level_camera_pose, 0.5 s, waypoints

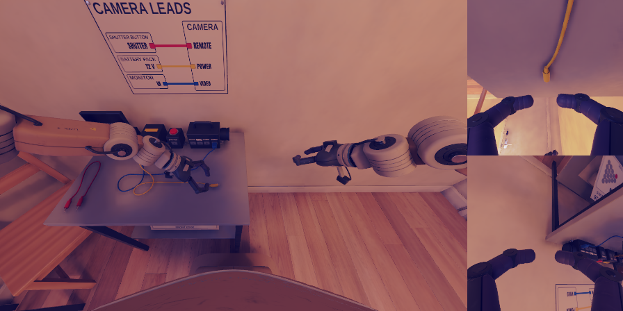R 231 410 345, -35 71 61, -86 0 -51, 24, tips 0 -21 130, 0 20 131. L -92 515 305, 64 77 4, -6 0 100, 29, tips 0 23 129, 0 -22 130. Base. Head 0 50. Camera 565, 0 77 64, 100 0 0
R558603336465571561414500449024t500500500i500500500 L477629326564577504494500600029t500500500i500500500 B500500500 E500500

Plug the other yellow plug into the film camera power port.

R558603336465571561414500449025 L480641327564577504493500600024t500498500i500503500
